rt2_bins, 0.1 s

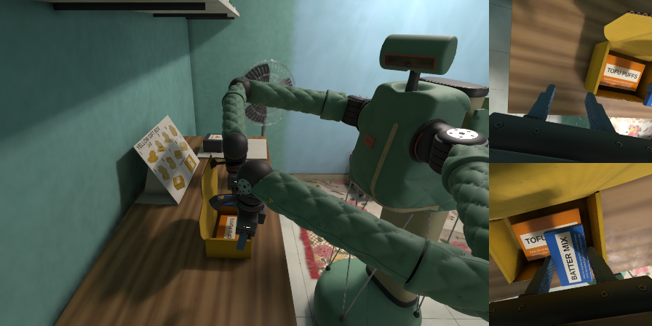R 717 -8 124, -2 -1 -100, -35 -94 1, 54. L 771 239 171, 10 -22 -97, -34 -92 17, 50. Base. Camera 939 815 689, -26 -86 -44, -96 29 0

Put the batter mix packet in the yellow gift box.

0 137 144 125 128 128 128 143 128 128 128 128 128 128 138 128 128 128
